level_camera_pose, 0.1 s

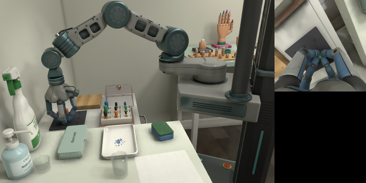R -328 456 800, 0 100 0, -96 0 -28, 12, tips 0 -16 158, 17 0 158, 0 15 158, -16 0 158. Base. Camera 485, -2 40 92, 100 4 0
R418614450500600500404500472012t500500500i500500500m500500500r500500500 B500500500

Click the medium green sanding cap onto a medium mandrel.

R418614450500600500404500472000t500503500i495500500m500497500r505500500
